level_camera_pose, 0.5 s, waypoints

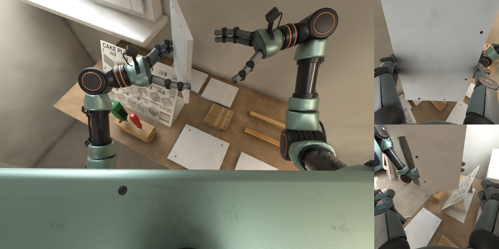R 104 314 359, -96 23 -16, -16 4 99, 126, tips 0 -90 136, 12 88 137, -12 88 138. L -23 336 352, 96 -1 27, 27 4 -96, 126, tips 0 82 142, 12 -80 143, -12 -80 143. Base. Camera 744, 0 91 42, 100 0 0
R526578340404523484484504599126t500500500i500500500m500500500 L494584338596499527527504404126t500500500i500500500m500500500 B500500500

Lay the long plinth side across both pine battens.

R517569340403510479479500598126m500501500 L500583336597487520521499402126t500457509i500535509m500535509
